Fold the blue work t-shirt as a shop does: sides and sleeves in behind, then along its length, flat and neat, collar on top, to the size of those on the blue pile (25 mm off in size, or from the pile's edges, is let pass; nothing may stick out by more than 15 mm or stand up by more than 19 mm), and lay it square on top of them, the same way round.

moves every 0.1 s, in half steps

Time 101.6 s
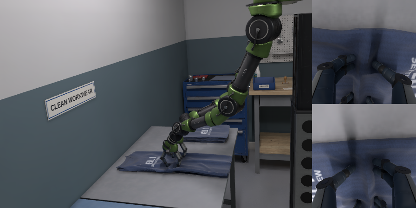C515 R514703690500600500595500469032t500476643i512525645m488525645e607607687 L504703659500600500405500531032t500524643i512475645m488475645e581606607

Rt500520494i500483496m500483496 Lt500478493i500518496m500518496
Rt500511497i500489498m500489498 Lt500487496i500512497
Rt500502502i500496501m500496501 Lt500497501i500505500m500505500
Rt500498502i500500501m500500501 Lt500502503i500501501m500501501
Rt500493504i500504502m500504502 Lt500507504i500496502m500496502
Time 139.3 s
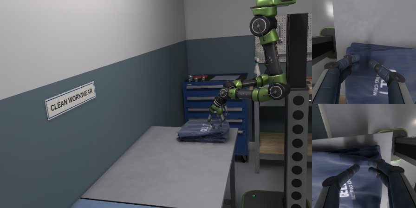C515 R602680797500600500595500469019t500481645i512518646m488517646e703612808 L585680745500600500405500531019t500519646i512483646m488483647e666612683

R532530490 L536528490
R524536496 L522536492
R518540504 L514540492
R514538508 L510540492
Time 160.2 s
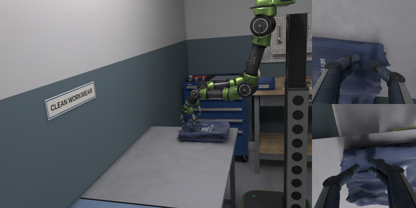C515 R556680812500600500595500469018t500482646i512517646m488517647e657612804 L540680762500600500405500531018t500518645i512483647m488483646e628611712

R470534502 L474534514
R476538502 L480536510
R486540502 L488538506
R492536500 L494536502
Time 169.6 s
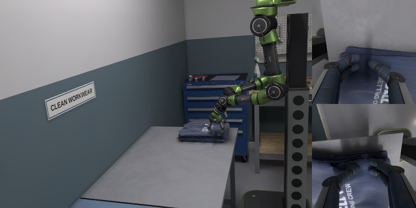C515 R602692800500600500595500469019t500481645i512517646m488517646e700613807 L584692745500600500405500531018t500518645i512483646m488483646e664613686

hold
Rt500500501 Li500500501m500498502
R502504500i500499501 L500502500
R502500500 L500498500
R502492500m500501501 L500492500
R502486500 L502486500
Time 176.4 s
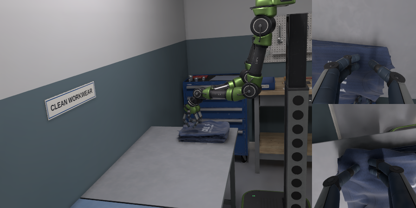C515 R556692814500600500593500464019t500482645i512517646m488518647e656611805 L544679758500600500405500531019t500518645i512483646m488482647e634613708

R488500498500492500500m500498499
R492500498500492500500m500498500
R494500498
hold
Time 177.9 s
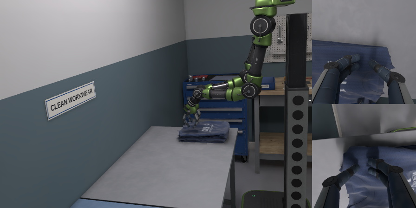C515 R554686814500600500595500469018t500481645i512517647m488516646e656611805 L544679758500600500405500531019t500518645i512483646m488482647e634613707

R512458504
R518464508
R520472510
R518480508
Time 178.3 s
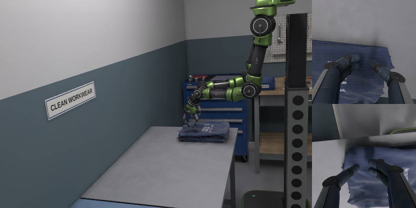C515 R556680814500600500595500469018t500481645i512517647m488517646e659612805 L544679757500600500405500531019t500518645i512483646m488482647e634613707

R512488506
hold
R504498500
hold
hold
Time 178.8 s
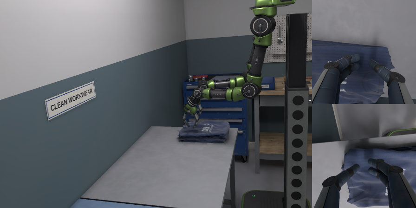C515 R558679815500600500595500469019t500481645i512517647m488517646e660612805 L544679758500600500405500531019t500518645i512483646m488482647e634613708

R500500510500502500500 L492500494500498500500
R498502522500506500500 L480502488500496500500
R494506536500510500500 L466504482500492500500
R492508546500512502500 L456508476500490500500
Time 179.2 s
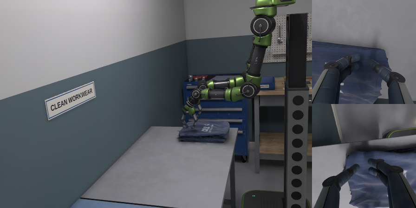C515 R557679819500600500594499466019t500481645i512517647m488517646e659612806 L540679756500600500404500529019t500518645i512483646m488482647e632613708

R487508554500512502500 L448508471500488500500
R487510560500514500500 L442510469500488500500
R487512562500514500500 L438510467500486500500
R487518560502514500500 L436512467500486502500
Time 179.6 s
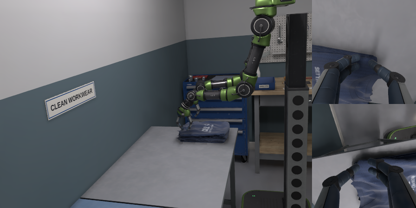C515 R555681828500600499591500459019t500481645i512517647m488517646e656611808 L531681751501600500402501522019t500518645i512483646m488482647e626611710

R486528550 L440520473
R488542536 L450530482500492502500
R488550522 L462540492
R494552510 L474546498
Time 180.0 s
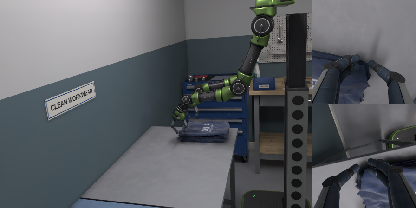C515 R553687834500600500590500456019t500481645i512517647m488517646e651609810 L523685748500600500402500518019t500518645i512483646m488482647e618608712

R496546502 L488546502
R500540498 L496540504
R500526496 L502526504
R498512494 L504514504
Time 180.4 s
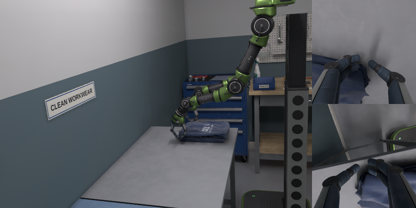C515 R552694834500600500590500456019t500481645i512517647m488517646e648608811 L521692749500600500402500517019t500518645i512483646m488482647e614606714

R498502492 L504504506
R498498488 L504500508
R498498486 L504498510
R496498486 L506498510
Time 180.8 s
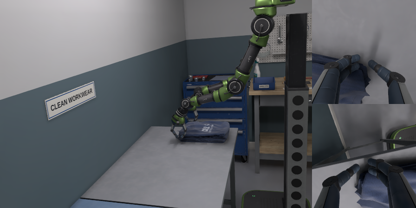C515 R551694832500600500590500456019t500481645i512517647m488517646e647608810 L522693750500600500402500517019t500518645i512483646m488482647e613606714

R496498486 L506498510
R496498486 L506498510
R498498488
R500498490 L504498506
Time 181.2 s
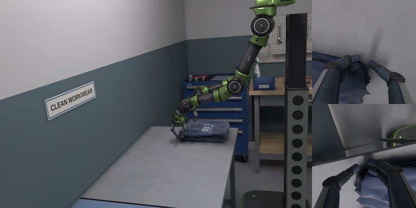C515 R550694831500600501590500456019t500481645i512517647m488517646e646608810 L522693752500600500402500517019t500518645i512483646m488482647e614606715

R500498494
hold
hold
hold
R504498504 L500498496
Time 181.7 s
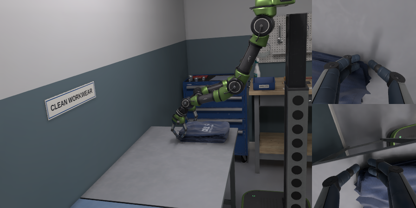C515 R550694830500600500590500456019t500481645i512517647m488517646e646608809 L522693752500600500402500517019t500518645i512483646m488482647e614606715

R506496510 L498498490
R508496518 L498496484
R510496522 L496496482
R510496522 L496496482
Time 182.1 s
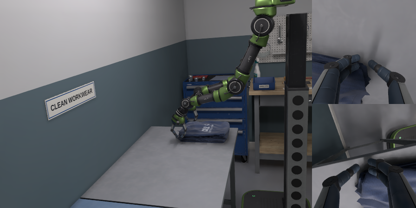C515 R551694832500600500590500456019t500481645i512517647m488517646e647608810 L522693751500600500402500517019t500518645i512483646m488482647e614606714

R510496520 L496496484
hold
hold
L502498496
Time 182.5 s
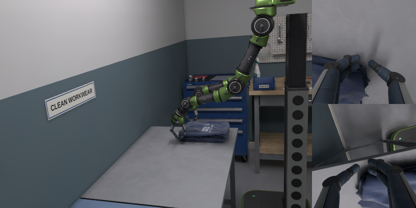C515 R552694835500600500590500456019t500481645i512517647m488517646e648608811 L521692749500600500402500517019t500518645i512483646m488482647e613606714

hold
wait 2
R502492500 L504492500
R502484500 L504484500
R504474498 L506474498
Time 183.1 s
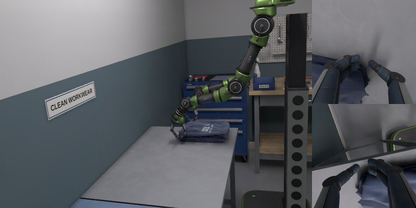C515 R552693835500600500590500456019t500481645i512517647m488517646e648608811 L521692748500600500402500517019t500518645i512483646m488482647e614607713

R506468498 L506468498
R506464496 L510466500
R506462492 L514464504500502500500
R504468482 L524466508500504500500
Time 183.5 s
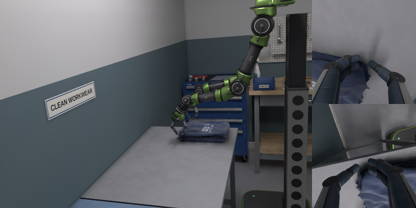C515 R552687834500600501590500456019t500481645i512517647m488517646e650609810 L523686749500600500402500518019t500518645i512483646m488482647e617608712

R504474470 L530468514500506500500
R504478460 L536470518500506500500
R506480452 L540472518500506500500
R504488450 L542474518500506500500
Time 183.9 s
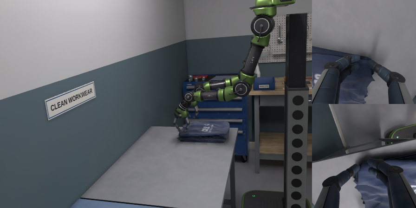C515 R553684828500600501590500456019t500481645i512517647m488517646e653610808 L528681751499600500402499521019t500518645i512483646m488482647e622610711

R504498450 L544478518500508500500
R504508452 L546484518500508498500
R504514454 L546492516500508498500
R504520464 L546496516500508500500
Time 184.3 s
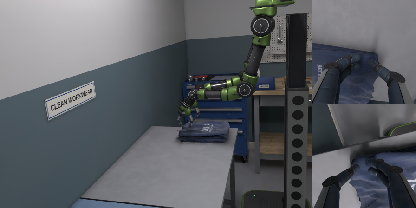C515 R553685820500600501590500456019t500481645i512517647m488517646e654610806 L535679754500600500403500525019t500518645i512483646m488482647e627611710

R502526474 L544496514500508500500
R502530486 L542496514500508500500
R502532492 L538496512500508500500
R502528496 L534498512
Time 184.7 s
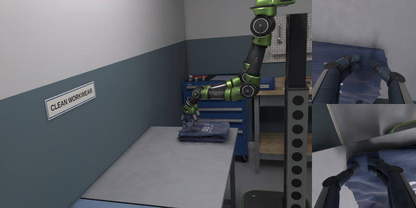C515 R553690818500600501590500456019t500481645i512517647m488517646e652610806 L541679756500600500404500529019t500518645i512483646m488482647e632613708

R500524498 L526498508500504500500
R502516498 L518498506
hold
R502504498
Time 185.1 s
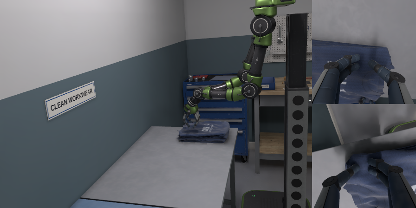C515 R553692818500600500590500456018t500481645i512517647m488517646e651610806 L544679758500600500405500531019t500518645i512483646m488482647e634613707

R500502496500498500500t500501500
R498502492i500501500m500501501
R498502490500496500500
R496502488500494500500
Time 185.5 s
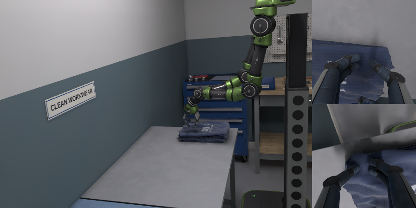C515 R553692817500600500590500457017t500482645i512517647m488516646e651610805 L544679758500600500405500531019t500518645i512483646m488482647e634613708

R496502486500494500500
R496502486500494500500i500501500m500502501
R496502486500494500500
R498502488
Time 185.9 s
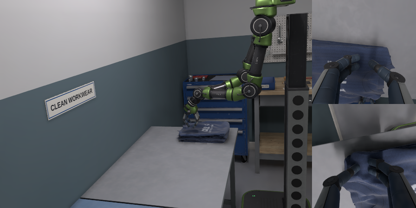C515 R552692815500600501592500461017t500482645i512517646m488516646e650609805 L544679758500600500405500531019t500518645i512483646m488482647e634613708

R498502490500496500500t500499500
Ri500501500m500503501
hold
hold
Rt500499501m500503502
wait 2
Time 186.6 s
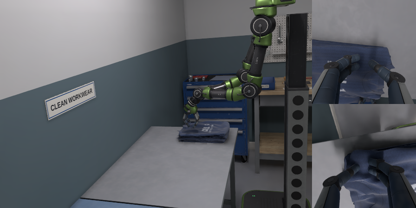C515 R551692814500600501593500462018t500482646i512517646m488517647e650609805 L544679758500600500405500531019t500518645i512483646m488482647e634613708

R504494498
R504484498i500501501
R504472498m500503501
R502462498
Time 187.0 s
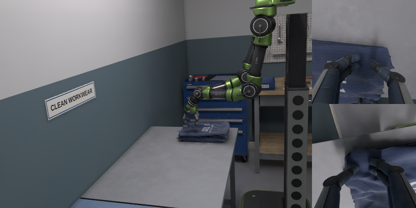C515 R551691814500600501593500462020t500481646i512518647m488518648e651610805 L544679758500600500405500531019t500518645i512483646m488482647e634613708

R502452498i500499500m500501500
R504448500t500501500m500499499
R514452500500496500500m500498499
R524460500500494500500
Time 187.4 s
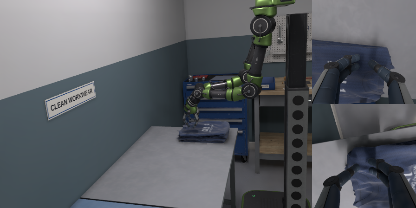C515 R552682814500600501593500463019t500482646i512518647m488518647e653610805 L544679757500600500405500531019t500518645i512483646m488482647e634613707

R534470500498492500500t500500499
R540478502500492500500
R540484502500492500500
R534486502500492500500
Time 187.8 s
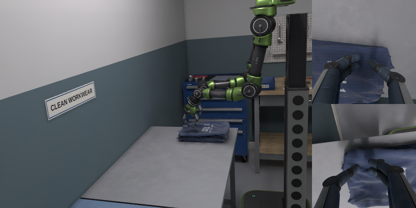C515 R558679814500600500594500467019t500482645i512518647m488518647e660612805 L544679758500600500405500531019t500518645i512483646m488482647e634613708

R522490500
hold
hold
hold
R502500490
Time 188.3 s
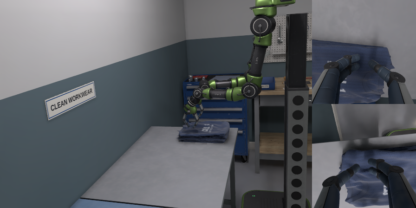C515 R560678815500600500595500469019t500482645i512518647m488518647e663613805 L544679758500600500405500531019t500518645i512483646m488482647e634613708

R502500482
R502502470
R500502462
R500504454
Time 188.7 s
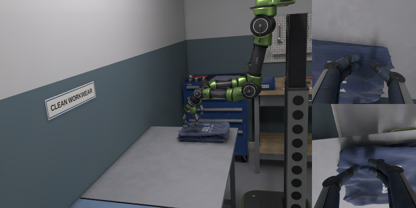C515 R560679810500600500595500469019t500482645i512518647m488518647e663613804 L544679758500600500405500531019t500518645i512483646m488482647e634613708

R500504450
R501506446
R499508446
R499516446
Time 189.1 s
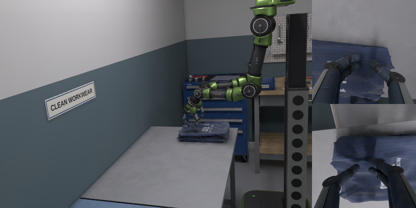C515 R559680802500600500595500469019t500482645i512518647m488518647e662613803 L544679758500600500405500531019t500518645i512483646m488482647e634613708

R498526452
R500536462
R500542474
R500544486
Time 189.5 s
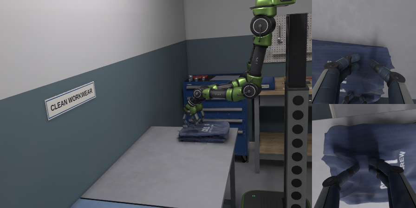C515 R559686796500600500595500469019t500482645i512518647m488518647e660612801 L544679757500600500405500531019t500518645i512483646m488482647e634613708

R500544492
R500538494
R502532496
R502520498
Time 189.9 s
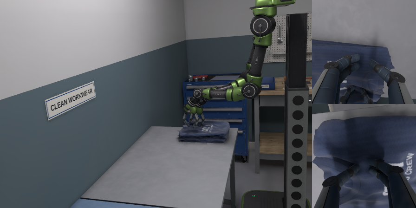C515 R559692795500600500595500469018t500482645i512517647m488517647e658612801 L544679758500600500405500531019t500518645i512483646m488482647e634613708

hold
Rt500500501
hold
hold
R504496500
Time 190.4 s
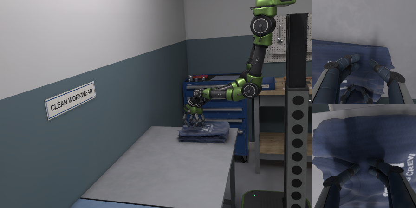C515 R559692795500600500595500469018t500482646i512517646m488517647e657611801 L544679758500600500405500531019t500518645i512483646m488482647e634613708

R504488500
R504476500
R504466500t500499500i500501500
R502456500
